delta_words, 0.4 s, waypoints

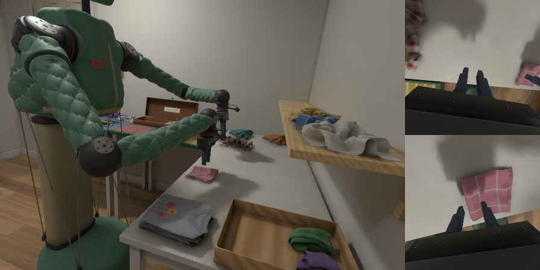R 46 376 960, 2 100 -2, -38 -1 -93, 39. L 147 296 1222, 12 98 -19, -34 -14 -93, 20. Base. Camera 1213, 2 25 97, 100 -8 0

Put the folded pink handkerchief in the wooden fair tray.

R down 37 near 1 ccw 1 tipleft 2 L right 0 B500500500
